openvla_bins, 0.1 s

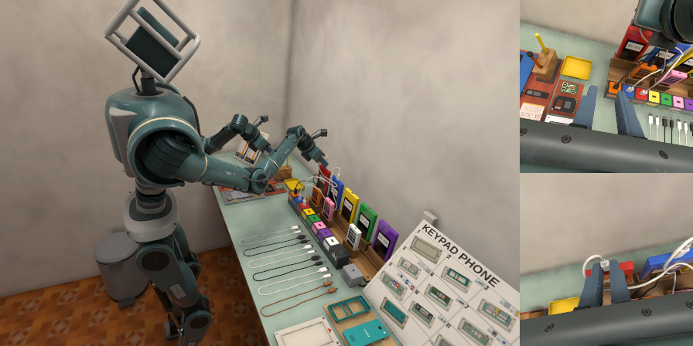R 277 -44 1211, 65 51 56, 32 49 -81, 11. L 59 -84 1193, 67 50 55, 33 47 -82, 26. Base. Camera 1584, 3 -86 -51

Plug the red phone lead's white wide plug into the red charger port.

128 132 129 127 128 130 1 128 128 128 128 128 128 60 128 128 128
